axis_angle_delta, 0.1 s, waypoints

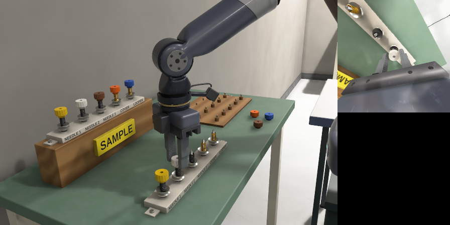R 447 386 68, 0 0 -100, -91 42 0, 33. Base. Camera 123 930 410, 50 -80 -35, -86 -51 -5

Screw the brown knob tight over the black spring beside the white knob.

position: -0.2 -1.4 4.3; rotation: 0.00 0.00 1.00 15.4
base: 0.0 0.0 0.0
